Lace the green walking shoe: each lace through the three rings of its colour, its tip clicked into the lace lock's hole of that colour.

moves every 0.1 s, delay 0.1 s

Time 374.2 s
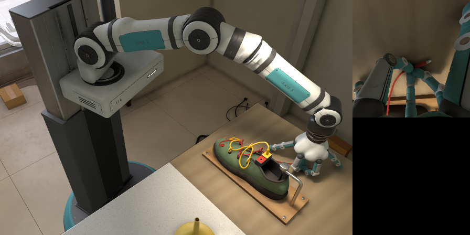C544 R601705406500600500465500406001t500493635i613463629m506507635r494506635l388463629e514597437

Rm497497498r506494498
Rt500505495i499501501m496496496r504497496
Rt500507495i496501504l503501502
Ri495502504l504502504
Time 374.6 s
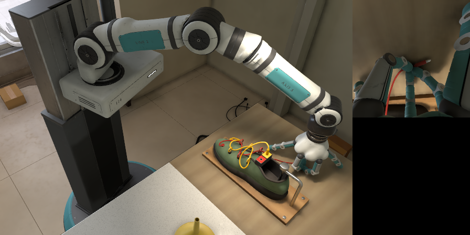C544 R601704406500600500465500406000t500491635i612463629m505505635r494504635l388463630e514597437

Ri494502505r505498497l504502504
Ri494502505l506502505
R498502501l503501502
R498500501i496501503
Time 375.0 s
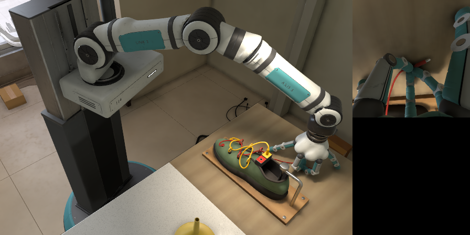C544 R601704406500600500465500406000t500492635i606466635m505506635r494504635l394465635e514597437

R498495500i497501502l502501502
R498489500i497501502l504501503
R498482500l504501502
R498479500l500500499
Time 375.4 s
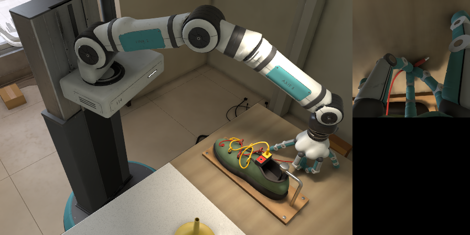C544 R601702406500600500465500406000t500492635i602467638m505506636r494505635l397466637e514596437

R498483500l501500500
R499489500
R499494499
hold
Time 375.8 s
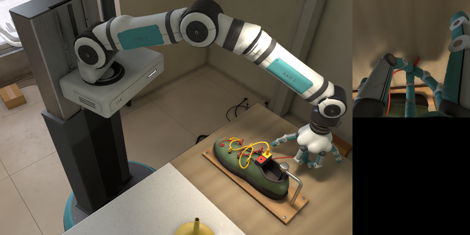C544 R601696407500600500465500406000t500492635i602467638m505506636r494505635l398467637e512592437

hold
hold
R495493500501503500500
R491487501501507500500
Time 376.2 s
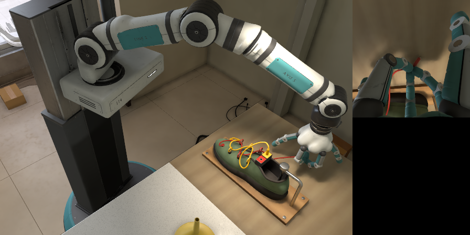C544 R601695406500600500464500407000t500492635i602467638m505506636r494505635l398467638e512592437

R485478501501511501500
R480472500502515501500
R477468500503517501500
R475467500503518502500
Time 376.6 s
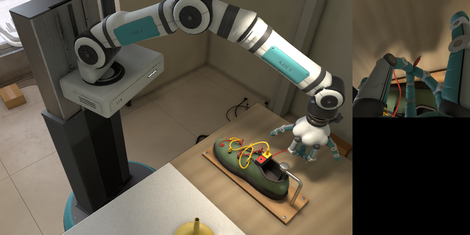C544 R594686407500600503447502415000t500492635i602467638m505506636r494505635l398467638e508583438

R475467500503518502500
R475469500503518502500
R475470499503518502500
R475470499503518502500
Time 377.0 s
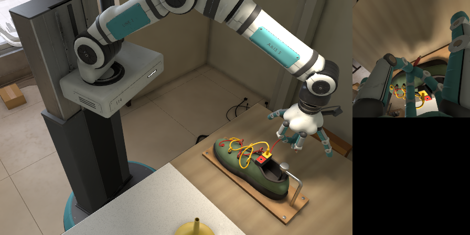C544 R584672407499600508426504433000t500492635i602467638m505506636r494505635l398467638e499570438

R474471497503518502500
R474473496503518502500
R475477493503517503500
R476481488503517503500
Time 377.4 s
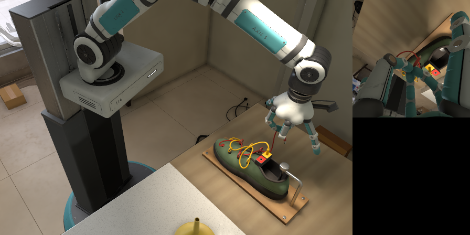C544 R573660406499599512410504456000t500492635i602467638m505506636r494505635l398467638e489560439

R477485485504518502500
R478488485504518502500
R481492486504517502500
R486498488504517502500
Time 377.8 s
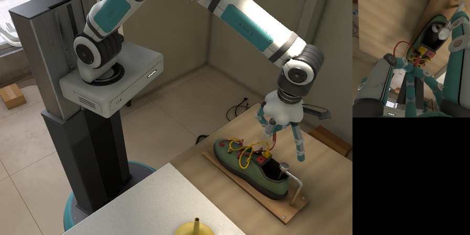C544 R564654400500598518402503482000t500492635i602467638m505506636r494505635l398467638e482555437

R491506490504516502500
R495511492504513502500
R496514494503509502500
R498515496501505501500
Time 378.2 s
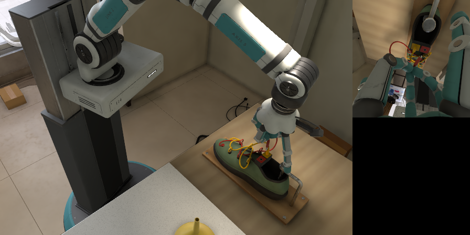C544 R561657397501597524400500504000t500492635i602467638m505506636r494505635l398467638e481556434

R498512497500502500500
R498507498
R498503499
hold
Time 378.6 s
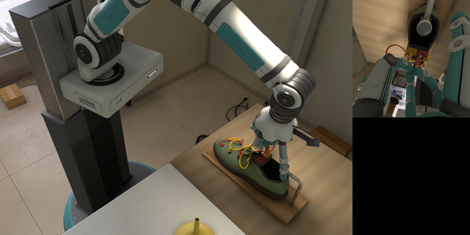C544 R560662396502597525400500507000t500492635i602467638m505506636r494505635l398467638e483558432

hold
R497501501
R495503502
R494504503
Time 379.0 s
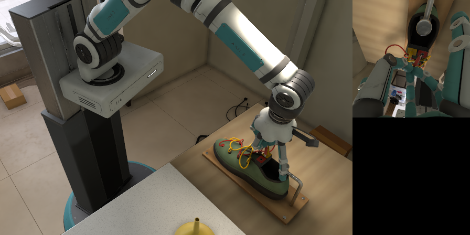C544 R560663396502597524400500507000t500492635i602467638m505506636r494505635l398467638e483558432

R494505503
R495505501
R497505499
R498504498501500500500
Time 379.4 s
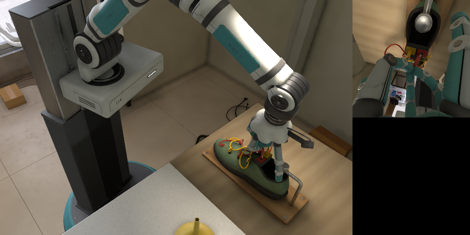C544 R558666397502597524400500507000t500492635i602467638m505506636r494505635l398467638e482557432

R498504497
R498503497
R498502497
R498501495
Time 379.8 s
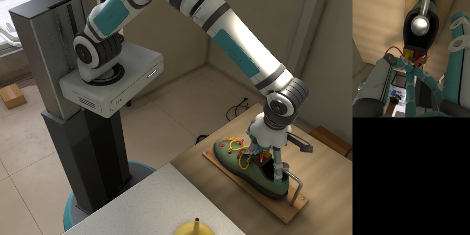C544 R558667396501597525400500507000t500492635i602467638m505506636r494505636l398467638e483558431

R498500494
R498499495
R498498496
hold
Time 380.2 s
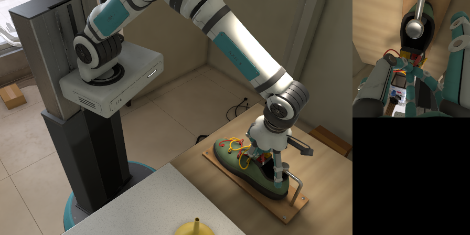C544 R558668393501597525400500507000t500492635i602467638m505506636r494505636l398467638e483559430

hold
hold
hold
hold
R498497500
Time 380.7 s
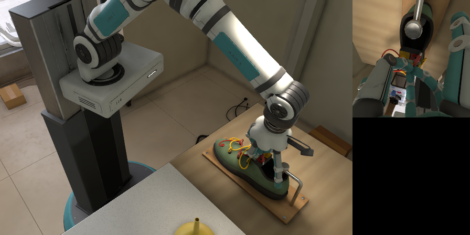C544 R557668393501597525400500507000t500492635i602467638m505506636r494505636l398467638e483559430

R498495500
R499493501
R499492503
R498494507
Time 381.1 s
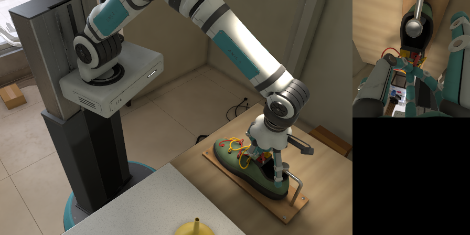C544 R557666393501597525400500507000t500492635i602467638m505506636r494505636l398467638e483558430

R497497510
R498498509
R498498506
R499499503
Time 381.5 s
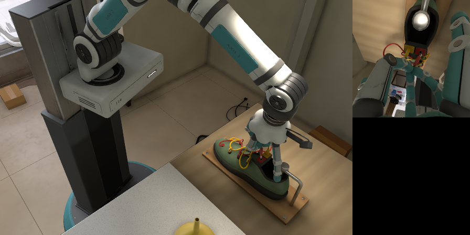C544 R557665397502597525400500507000t500492635i602467638m505506636r494505636l398467638e481557432

R499499501
hold
hold
hold
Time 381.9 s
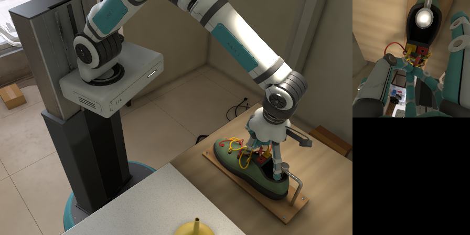C544 R557665398501597525400500507000t500492635i602467638m505506636r494505636l398467638e481556433

hold
hold
hold
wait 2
R499500498
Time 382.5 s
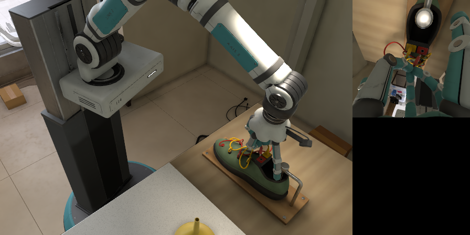C544 R557665398501597525400500507000t500492635i602467638m505506636r494505636l398467638e481556433

R500501497
R500501497
R500500497
R499500498
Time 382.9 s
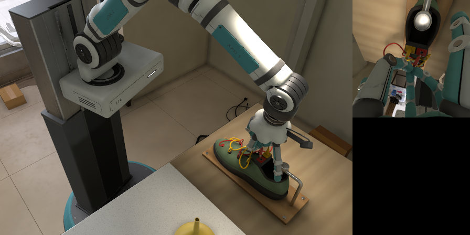C544 R558665397501597525400500507000t500492635i602467638m505506636r494505636l398467638e482557432

R499501499
R499502500
R499503500
R498503500
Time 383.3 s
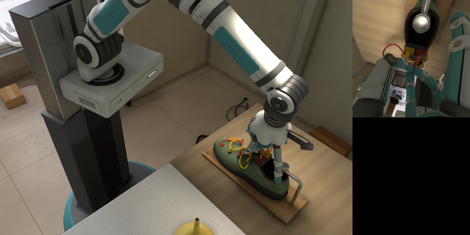C544 R558666396502597525400500507000t500492635i602467638m505506636r494505636l398467638e482557432

R498502500
R498502500
hold
R499500500
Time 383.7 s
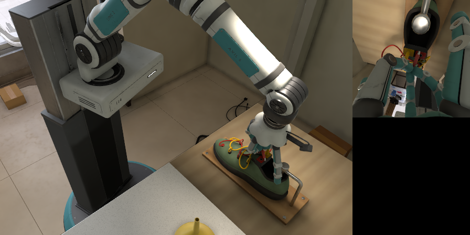C544 R558667396501597525400500507000t500492635i602467638m505506636r494505636l398467638e483558431

hold
hold
hold
R498499500
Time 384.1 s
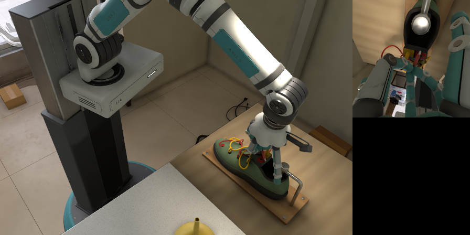C544 R558668396501597525400500507000t500492635i602467638m505506636r494505636l398467638e483558431

R497499501
R496499501
R495499502
R495499502
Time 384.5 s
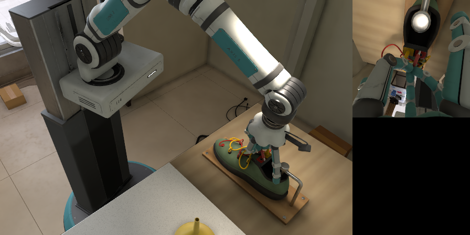C544 R557668397501597525400500507000t500492635i602467638m505506636r494505636l398467638e482558432

hold
R498499500
hold
R498499500
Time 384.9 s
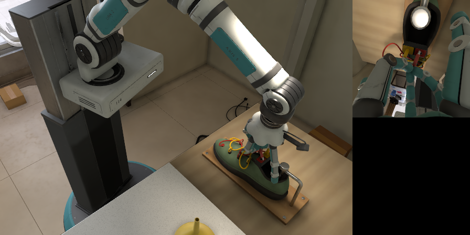C544 R556668397501597525400500507000t500492635i602467638m505506636r494505636l398467638e482557432

hold
hold
hold
R497499499
hold
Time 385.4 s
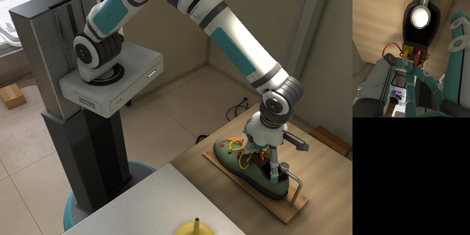C544 R556668397501597525400500507000t500492635i602467638m505506636r494505636l398467638e482557432

R496499500
R496499501
R496499501
hold
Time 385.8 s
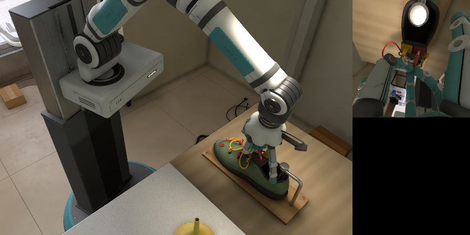C544 R555668397502597525400500507000t500492635i602467638m505506636r494505636l398467638e481556432

R497500500
hold
hold
hold
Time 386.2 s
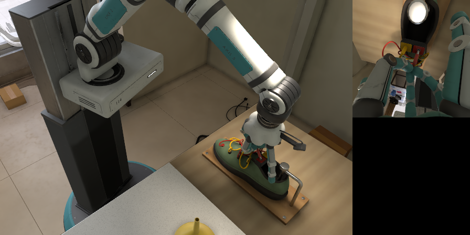C544 R554668398502597525400500507000t500492635i602467638m505506636r494505636l398467638e481556432

R499499500
R500499499
R500499498
R500499497
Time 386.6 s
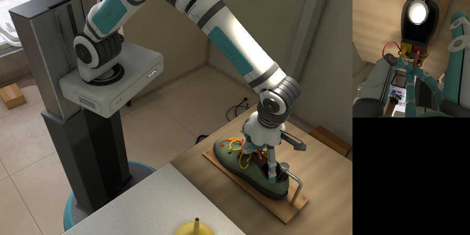C544 R555668397501597525400500507000t500492635i602467638m505506636r494505636l398467638e481556432

R501499497
R502500496
R502500496
R501499496
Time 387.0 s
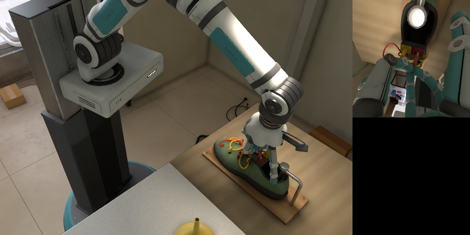C544 R555667396501597525400500507000t500493635i602467638m505506636r494505636l398467638e482557432

R500499497
R500500497
hold
hold
